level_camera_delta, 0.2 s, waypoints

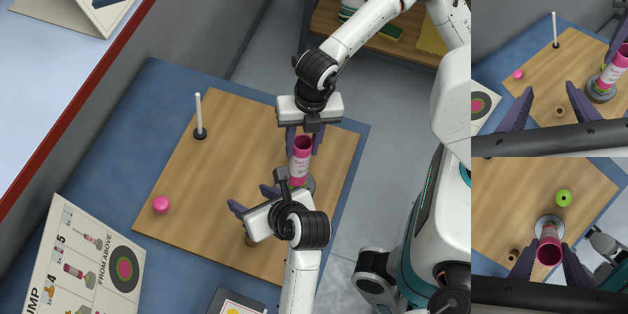R 159 1034 702, 0 100 -1, 100 0 10, 44. L 41 1012 565, -34 71 62, 88 0 48, 64. Base. Camera 1239, 1 84 55, 100 -1 0

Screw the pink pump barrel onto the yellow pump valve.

R499501501501547500511 L500500500 B500500500
